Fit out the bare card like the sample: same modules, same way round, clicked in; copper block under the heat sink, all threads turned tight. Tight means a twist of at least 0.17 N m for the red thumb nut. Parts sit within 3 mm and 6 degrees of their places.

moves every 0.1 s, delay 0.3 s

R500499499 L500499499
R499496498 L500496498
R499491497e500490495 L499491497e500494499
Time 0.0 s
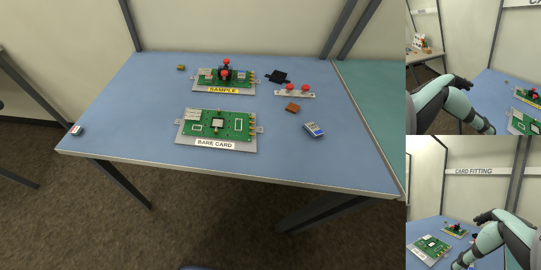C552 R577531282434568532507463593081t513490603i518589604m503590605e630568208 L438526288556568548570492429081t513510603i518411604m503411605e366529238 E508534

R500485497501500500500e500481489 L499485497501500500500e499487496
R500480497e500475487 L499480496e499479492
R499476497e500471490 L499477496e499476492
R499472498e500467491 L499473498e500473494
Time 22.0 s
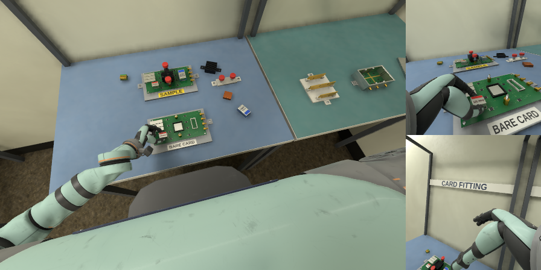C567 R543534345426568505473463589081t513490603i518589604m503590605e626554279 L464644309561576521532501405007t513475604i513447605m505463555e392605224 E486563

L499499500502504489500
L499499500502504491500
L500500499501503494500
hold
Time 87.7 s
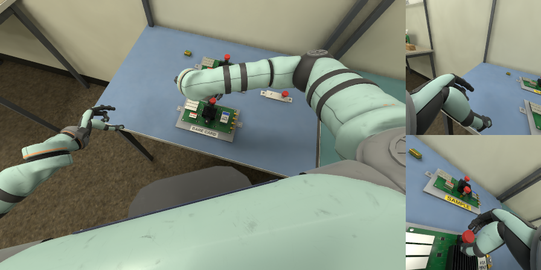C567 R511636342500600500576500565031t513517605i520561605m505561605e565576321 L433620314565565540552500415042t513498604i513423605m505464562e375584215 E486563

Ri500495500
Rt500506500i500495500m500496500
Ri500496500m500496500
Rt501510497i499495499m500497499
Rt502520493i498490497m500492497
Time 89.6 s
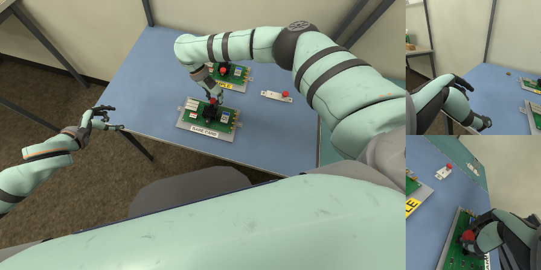C567 R511636342500600500572500431017t512525604i520555605m505554605e550564326 L433620314565565540552500415042t513498604i513423605m505464562e375584215 E486563

R503499499501554501500
R503499499501554501500t504521493i498490497
R503499499500554501500t505523492i497489497m499491497
R502499499500553501500t506524491i497488496m499490496
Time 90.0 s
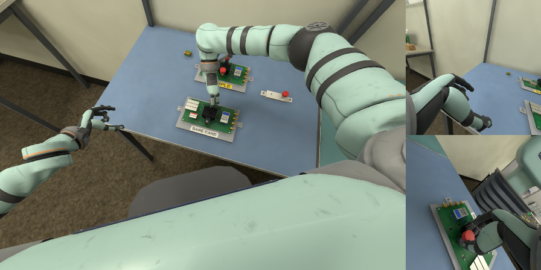C567 R511636342501600500488500401017t511525604i521554605m505554604e564565325 L433620314565565540552500415042t513498604i513423605m505464562e375584215 E486563

R502499498501553500500t506522491i498489496e543495487
R502499498501554500500t506520493m500492497
R502499498501553501500t505518494i498490497
R502500498501552500500t505519494i498489497e520473496
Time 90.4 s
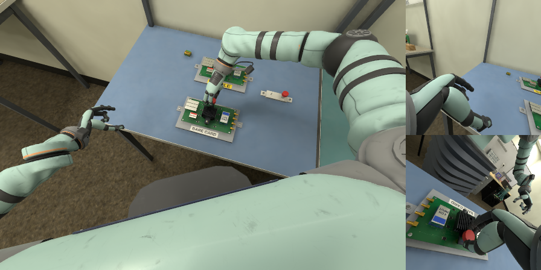C567 R511636342501600500426501433017t511525604i520555605m505554605e578565321 L432619314565565540552500415042t513498604i513423605m505464562e375584215 E486563

R502499498501545500500
R501499496500536501500e510495495
R500499496500532502500t503516495i498489497m500493498e517526484
R501500496501536501500t504513496i498491497m500495498e516542479
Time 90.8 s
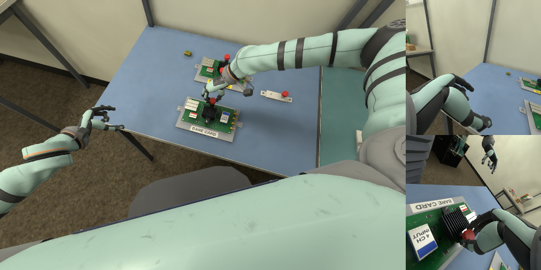C567 R511636343502600500400502507017t513526604i521556606m505555605e591557318 L432620314565565540552500415042t513498604i513423605m505464562e375584215 E486563

R501500497501545500500t504510497i498493498m500496499e507546481
R500499497501552500500t504508498i498494498m501497499
R500499498502554500500t504510497i498491497m500494498
R500499499502554499500t504516494i498488496m500491496
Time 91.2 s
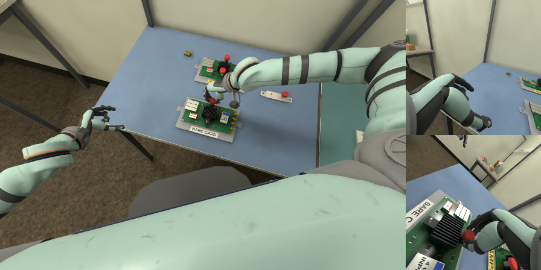C567 R511636342501600498419502559017t512526604i521556606m505555605e597563312 L432620314565565540552500415042t513498604i513423605m505464562e375584215 E486563

R500499499501554499500t504521492i498486496m500490496
R500499499501554499500t504525489i497484494m500489495e456540493
R499498499502554499500t504530487i497482494m500487495
R499498499502543499500t504529487
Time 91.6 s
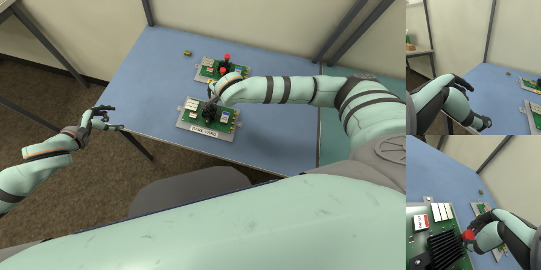C567 R511636342499600498498502600017t513525604i520555605m505554604e586586308 L432619314565565540552500415042t513498604i513423605m505464562e375584215 E486563

R500498499501521499500
Rt504526489i497485495m500489495
Rt504520493i498488496m500491496
Rt503513496i498491497m500495498
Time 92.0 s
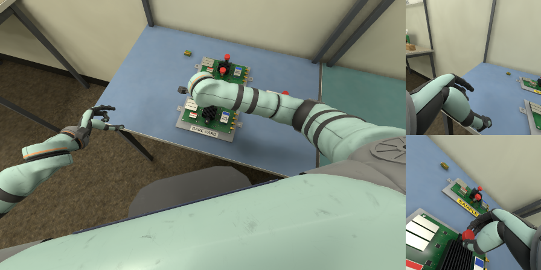C567 R511636342500600499554501584016t513526604i520555605m505554605e572598303 L433620314565565540552500415042t513498604i513423605m505464562e375584215 E486563

Rt502507498i499495499m500497499
R500499499500498500500t500501500i500499500m500499500
R500499499500492500500t500499500i500501500m500501500
R501499499500484501500t500499500i500501500m500502500
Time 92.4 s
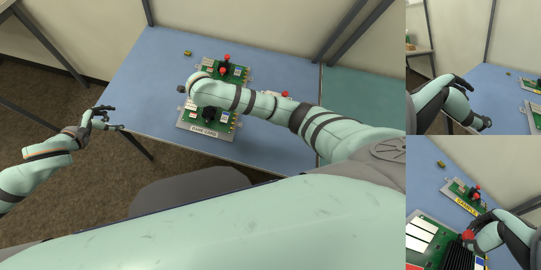C567 R511636342500600500555500584017t513525604i520555606m505554605e570600302 L432620314565565540552500415042t513498604i513423605m505464562e375584215 E486563

R501499499500473501500t500498500i500501500m500502500e528475514
R501499500500459500500t500498500i500502500m500502500
R502498500500450500500t500494500i499505500m500506500
R502497499499446501500m500505500e540459506
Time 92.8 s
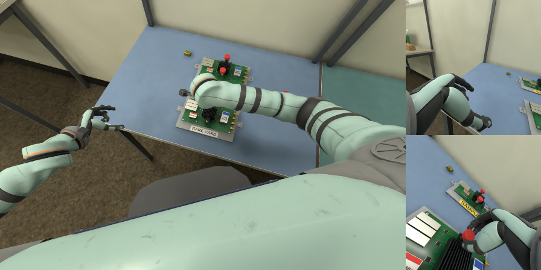C567 R511636342500600500533500594022t513523605i521558606m505557605e577594306 L433620314565565540552500415042t513498604i513423605m505464562e375584215 E486563

R502498499499446501500t500496500i499502500m500502500
R501498500500445501500
R501498500499448501500e513459510
R501498500499454501500
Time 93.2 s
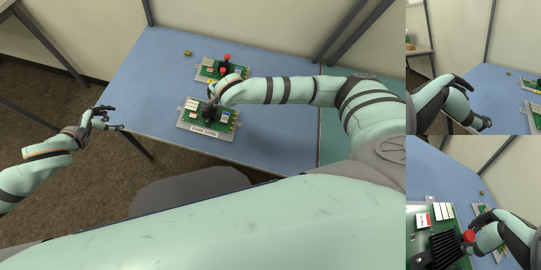C567 R511636342501600499465501594031t513518605i520562606m505562605e590581309 L432619314565565540552500415042t513498604i513423605m505464562e375584215 E486563

R500498500499458501500e491457519
R501497501499462501500
R502497503500466500500e487484511
R500498502500467500500e493513501
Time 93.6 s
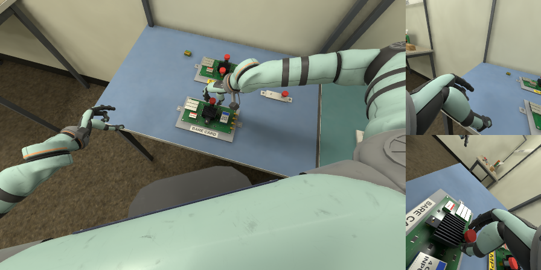C567 R511637341501600499407501537031t513518605i520561606m505561605e595560315 L432620314565565540552500415042t513498604i513423605m505464562e375584215 E486563

R499498500500461500500
R500498499500452501500
R499498499499447501500
R499498499499446500500
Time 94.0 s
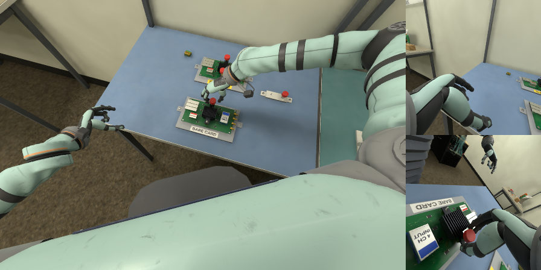C567 R512637343502600500401502484031t513518605i520561606m505561605e591560317 L432620314565565540552500415042t513498604i513423605m505464562e375585215 E486563

R499498499500446500500
R499498499500446500500e452500513
R500498499501445499500
R500498499501445499500
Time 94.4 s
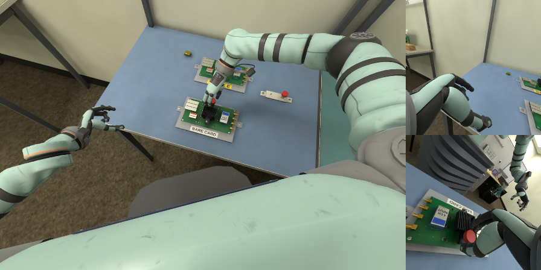C567 R511637342500600500436500423031t513518605i520561606m505561605e580566321 L432620314565565540552500415042t513498604i513423605m505464562e375585215 E486563

R500499499501446499500
R501499500501446499500
R501498500502446499500
R500498499502445499500e482494501
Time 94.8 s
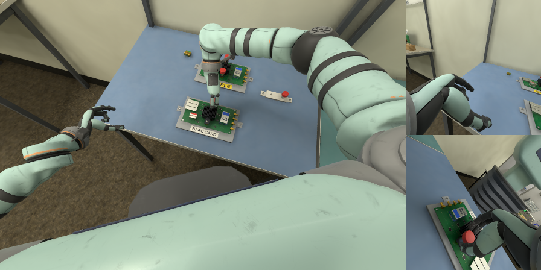C567 R511636342499600499523500403031t513518605i520561606m505561605e558566325 L433620314565565540552500415042t513498604i513423605m505464562e375584215 E486563

R501499499502445499500
R501499499501446499500
R501499499500446499500
R501499499500446500500
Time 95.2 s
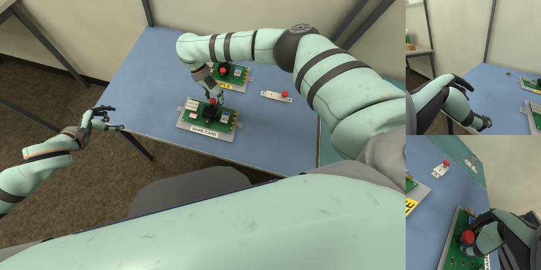C567 R511636342499600500582501443031t513518605i520561606m505561605e551565325 L433620314565565540552500415042t513498604i513423605m505464562e375585215 E486563

R501499499501447501500
R502499499501447500500
R502498499501459500500
R501498499500481500500
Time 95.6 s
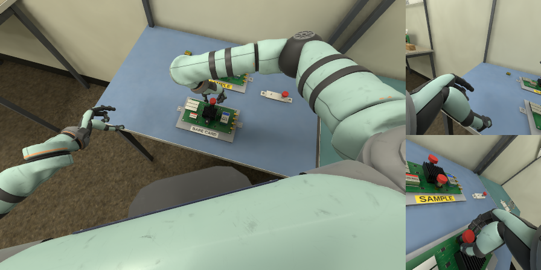C567 R511637342499600500595501532031t513518605i520561606m505561605e558570324 L433620314565565540552500415042t513498604i513423605m505464562e375585215 E486563

hold
hold
hold
R501499499
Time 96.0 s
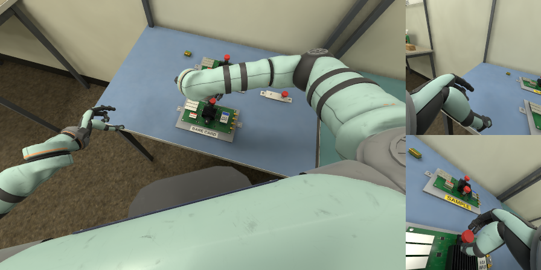C567 R511636342500600499576500565031t513518605i520561606m505561605e565576321 L432620314565565540552500415042t513498604i513423605m505464562e375585215 E486563

Rt500506500i500493500m500495500
hold
Rt500506500i500493499m500495500
Rt500503499m500499499
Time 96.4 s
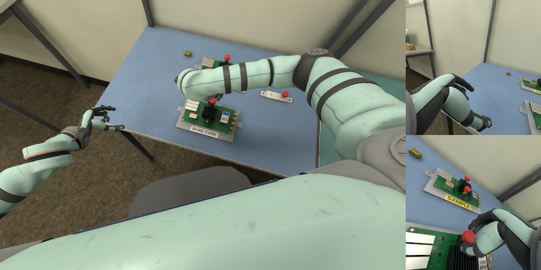C567 R511636342500600500576500565029t513518605i520560606m505560605e565576321 L433620314565565540552500415042t513498604i513423605m505464562e375585215 E486563

Rt501512497i499492498m500495498
Rt502522492i499487496m500491496
Rt503528488i498484494m499488495
Rt503524490i498486495m499490496
R501498499500507500500t502522491
R501498500500520500500
R501499500500534500500t502522492
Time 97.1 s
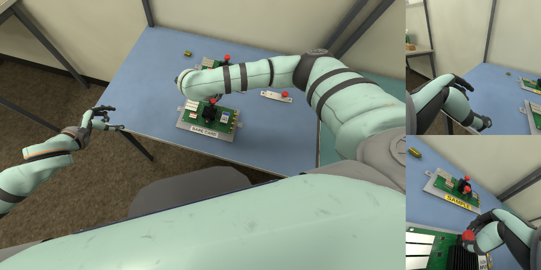C567 R511637342500600500576500565017t513525604i520555605m505554604e565576321 L433620314565565540552500415042t513498604i513423605m505464562e375585215 E486563

R501499500500545500500t503521493i498487496m501492497
R501498500500552500500t504523491i498486495m501491496
R501498500501554500500t504524490m500490496
R501499500501554500500
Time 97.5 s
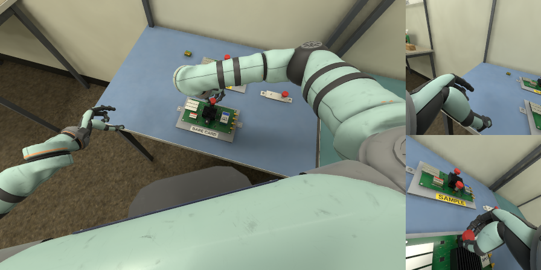C567 R511637342500600500595500532016t512525604i520554605m504554604e556569324 L433620314565565540552500415042t513498604i513423605m505464562e375585215 E486563

R502499500500554500500
R502498500500554501500t505522492i497487496m500491497
R502498500500554501500
R502499499500553500500t505520493
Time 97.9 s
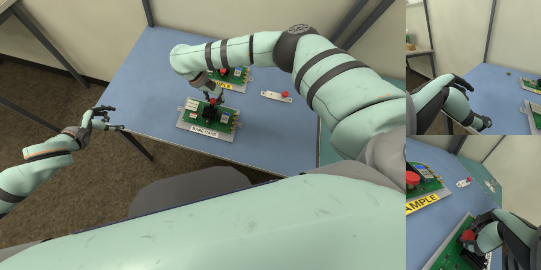C567 R511637342500600500588500452016t511525604i521554605m505554604e550564326 L433620314565565540552500415042t513498604i513423605m505464562e375585215 E486563

R503499499500553500500t505519493i498488496m500492496
R503499499500554500500t504517495i498489497m500494498
R503499499500554500500t504515495i498491497m500495498
R503499499501554501500t504514496
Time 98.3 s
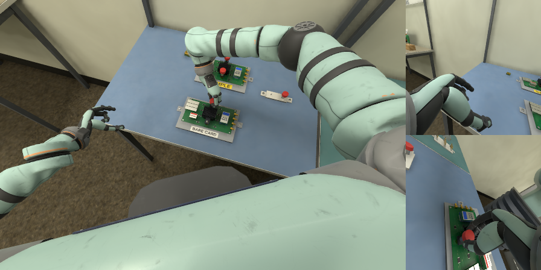C567 R511637342500600500535500406017t512525604i521554606m505554605e554564326 L433620314565565540552500415042t513498604i513423605m505464562e375585215 E486563

R503499499501554501500t504513496i498492497m500496498
R503499499500554501500t504515495i498491497m500495498e545495488
R503499498500554500500t505520493i498488496m500492497
R503499498501553500500t505526489i497484494m500489495
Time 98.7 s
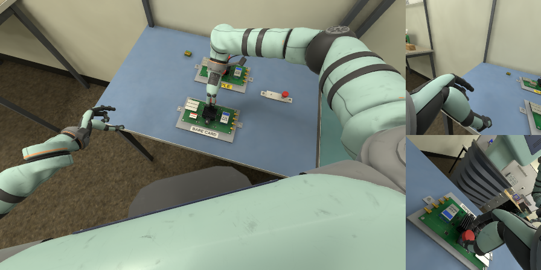C567 R511637342501600500455501411017t512524604i520554606m505554605e572565323 L433620314565565540552500415042t513498604i513423605m505464562e375584215 E486563

R503500499501552500500t506531486i497481493m500486494e524477493
R502499498501548500500t506531485m500485493
R502499496500538501500e506482500
R501499495500531502500t504528487i497482493m499487494e514514490
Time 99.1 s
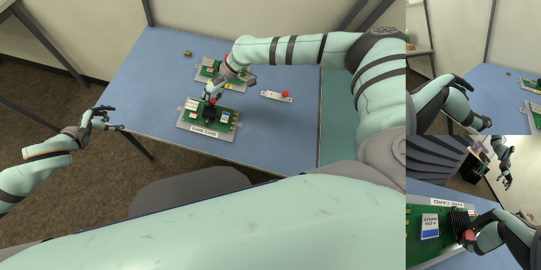C567 R511636342502600500404502472017t513525604i520555605m505554605e589561318 L433620314565565540552500415042t513498604i513423605m505464562e375584215 E486563

R500499495500531501500t504524490i497484494m499488495e518538481
R501500496500539500500t504520492i498486495m499490496e512545480
R501499497500549500500t504517494i498488496m500492497
R500499497501554500500t503515495i498488496m501493497
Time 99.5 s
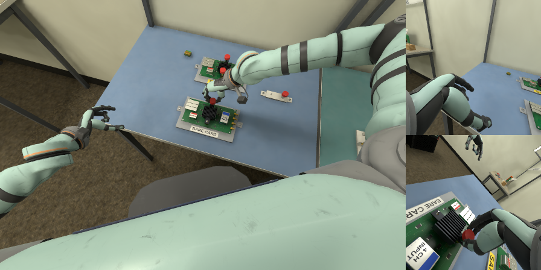C567 R512636342501600499408501539016t513526604i520555606m505554605e596560314 L433620314565565540552500415042t513498604i513423605m505464562e375584215 E486563

R499499498501554500500t503514495i498487496
R499499498501554500500t503517495i498486496m500492497
R500499498501554499500t503521492i498485495m500490496e460539495
R499499498501554499500t503525490i497483494m499488495
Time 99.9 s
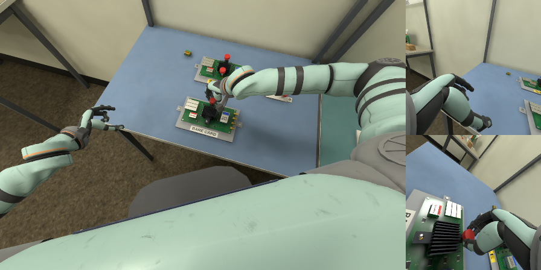C567 R511636342500600499449501586017t514526604i520556606m505555605e595574310 L432619314565565540552500415042t513498604i513423605m505464562e375584215 E486563

R499499499501551499500i497484494m500490495
R499498499501533500500t503523491i497485495m500490496e467526488
Rm500491496
Rt504522491i498486495
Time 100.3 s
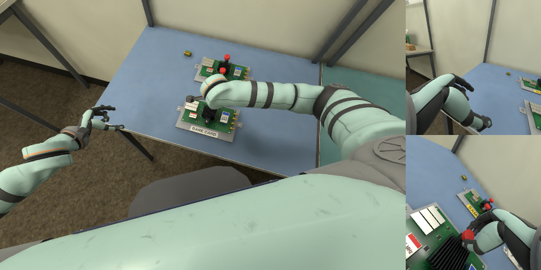C567 R511637342500600499538501592017t514525604i520555606m505554604e574596305 L432620314565565540552500415042t513498604i513423605m505464562e375584215 E486563

Rt504521492
Rt503517494i499489496m500493497
R500499499500499500500t501507498i499496499m500497499
R500499499500496500500t500499500i500501500m500501500
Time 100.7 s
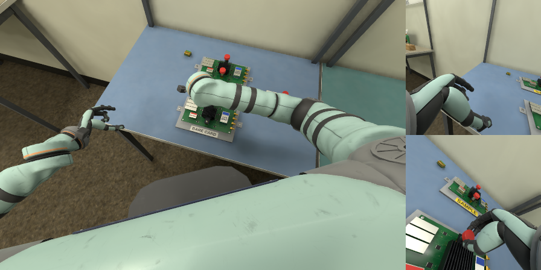C567 R511636342499600500555501583017t513525604i519555606m505554604e571598304 L432620314565565540552500415042t513498604i513423605m505464562e375584215 E486563

R501498499500488500500t500499500m500501500
R501498499500480500500t500498500i500501500m500502500
R501499499500466500500t500498500i499502500m500502500
R501499499500453500500t500494500i499504500m500505500e540463512
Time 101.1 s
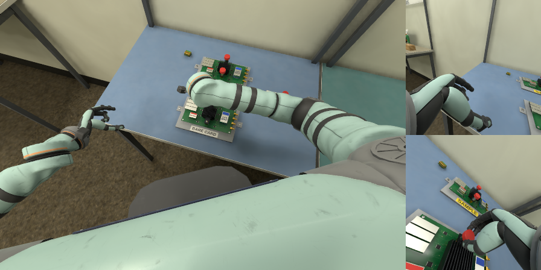C567 R511637342500600500551501586019t513524604i520557606m505555605e573596305 L432620314565565540552500415042t513498604i513423605m505464562e375584215 E486563

R502498499500447500500t500495500m501505500
R502498499499445501500i501502499
R502498500499445501500m501501500
R502498500499446501500i501500500e519459507
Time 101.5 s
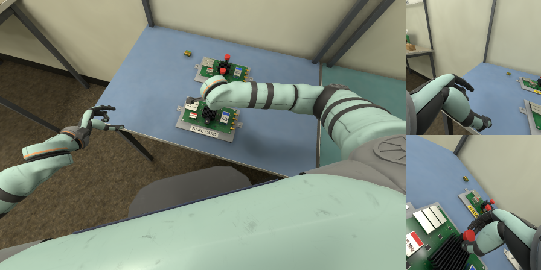C567 R511637342501600500506500600024t513522604i519559606m505558605e584587309 L433620314565565540552500415042t513498604i513423605m505464562e375584215 E486563

R501498500499451501500
R500498500499456501500e495458517
R501498500499460501500
R501497502500465501500
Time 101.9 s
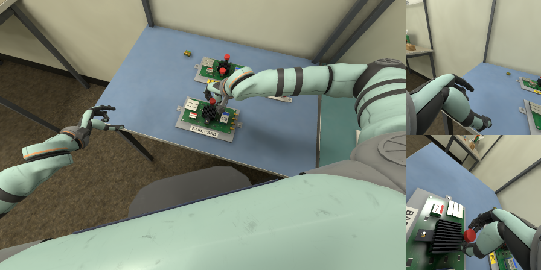C567 R511637342501600499424502565031t513518604i520561605m506561605e597566312 L432620314565565540552500415042t513498604i513423605m505464562e375584215 E486563

R501497503500469500500e490496507
R500498501500468500500
R500498499500460501500
R500498499500451501500
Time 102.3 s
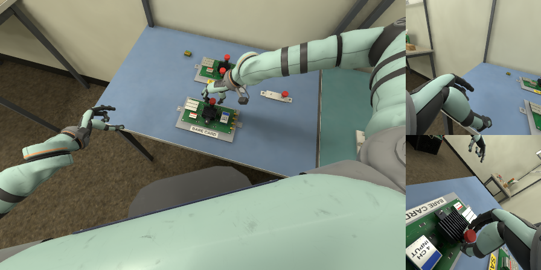C567 R512637342501600500402501519031t513518604i520561606m506561605e593554318 L432620314565565540552500415042t513498604i513423605m505464562e375584215 E486563

R499498499499446500500
R499498499499445500500
R499498499500446500500
R499499499501446499500
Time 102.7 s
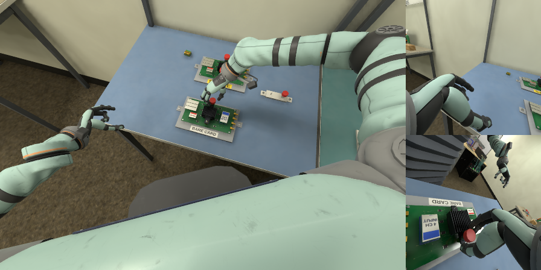C567 R512636343501600501409501460031t513518604i520561606m506561605e587562319 L432619314565565540552500415042t513498604i513423605m505464562e374584215 E486563

R499498499501446499500e452497509
R500498499501445499500
R501498499501446499500
R501499499501446499500
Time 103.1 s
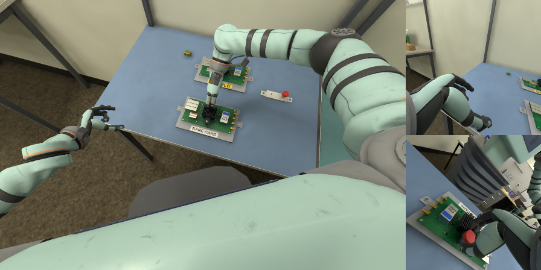C567 R511636342499600500478500402031t513518604i520561606m506561605e564565325 L433619314565565540552500415042t513498604i513423605m505464562e375584215 E486563

R501499500501446499500
R500498500502445499500e483495501
R501499499502445499500
R501499499501446499500
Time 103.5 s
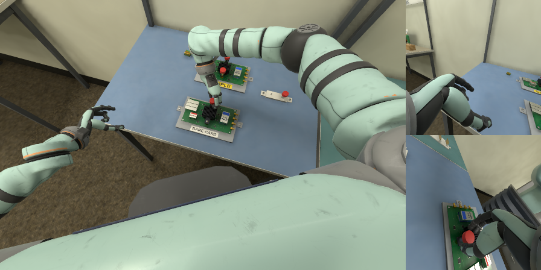C567 R511636342499600499548500412031t513518604i520561606m506561605e554565325 L433620314565565540552500415042t513498604i513423605m505464562e375584215 E486563

R501499499500447500500
R501499498500446500500
R501499498501446500500
R501499499501448500500
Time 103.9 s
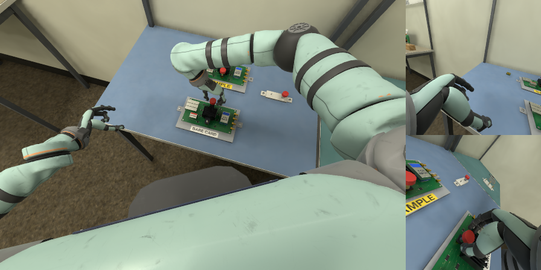C567 R511637342500600500597500477031t513518604i520561606m506561605e551565325 L433620314565565540552500415042t513498604i513423605m505464562e375584215 E486563

R502498499500466500500
R502498499500487500500
hold
hold
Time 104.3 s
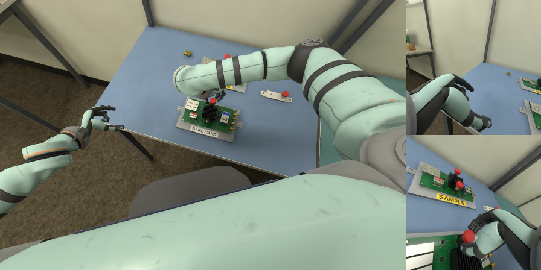C567 R511636342500600500583500556031t513518604i520561606m506561605e562573322 L433620314565565540552500415042t513498604i513423605m505464562e375584215 E486563

Rt500501501i500497500m500499501
Rt500504501i500494500m500496501
R501499499t500505500i500494500
Rt500506500i500495500m500494500
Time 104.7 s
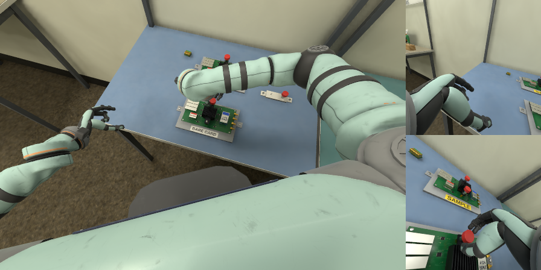C567 R511636342500600500576500565031t513518604i520561606m506561605e565574321 L433620314565565540552500415042t513498604i513423605m505464562e375584215 E486563

Rt500503499i500498499m500498499
Rt501512497i499494498m499495498
Rt502520493i498489496m499492496
Rt502523491i498488496m499490496
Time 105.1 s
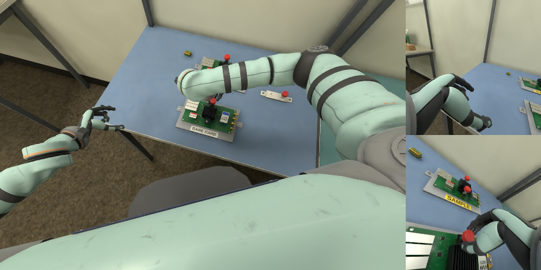C567 R511636342500600500576500565021t513522605i520556606m506556606e564574322 L432620314565565540552500415042t513498604i513423605m505464562e375584215 E486563

R501498499500501500500t502522491i498486496m500490496
R500499500500511500500t502522492
R500499500501525501500
R499499500501538501500t503523491m500490496
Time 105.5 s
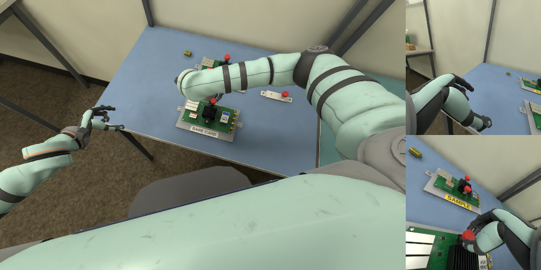C567 R511637342500600500576500565017t513525604i520555605m505554604e565574321 L433620314565565540552500415042t513498604i513423605m505464562e375584215 E486563

R499499500500548500500t505525490i497486495m499489496
R500499500500552500500t505526489m499488495
R500499500500553500500t505525490
R500499500500553500500t505524490i498486495m500489495
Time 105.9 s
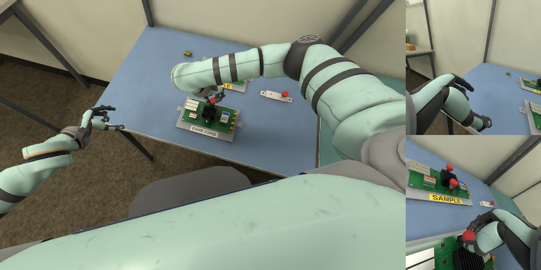C567 R511637342500600500597500526017t511525604i520554605m505555604e558570324 L432620314565565540552500415042t513498604i513423605m505464562e375584215 E486563

R501499500500553501500t505523491m500489496
R501499500501553501500
R501499500500553500500
R501499500500553500500t504522491m500490496
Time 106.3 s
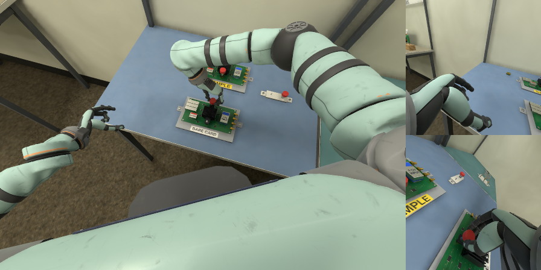C567 R511637342500600500586500449017t512526604i520555605m505555605e549564326 L433620314565565540552500415042t513498604i513423605m505464562e375584215 E486563

R501499499500552500500t504522492
R501499499500552500500t503521492i498486495m500491496
R501499499501553501500i498487496
R502499499501552501500t503519493i498488496m500493497
